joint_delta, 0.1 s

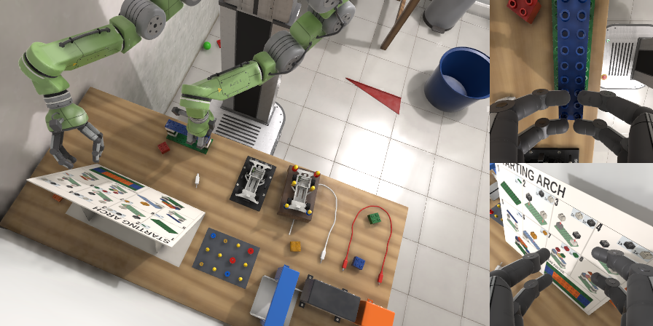R joints 18 -8 84 36 67 -102 72, 642 -232 255, 55 42 -72, 60 -80 0, 50, tips 18 -33 147, 18 33 147, -18 33 147, -18 -33 147. L joints -34 -32 82 51 45 -126 77, 390 -9 77, 0 0 -100, -100 2 0, 7, tips 18 14 129, 18 -9 128, -18 -10 128, -18 10 129. Torso joints 741. Base. Camera 784 248 1088, -33 -8 -94, -36 93 5

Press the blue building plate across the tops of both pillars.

R500502498499499501499500t500500500i500500500m500500500r500501500 L499511478497485522487506t500501501i500495502m500496502r500504502 B500500500
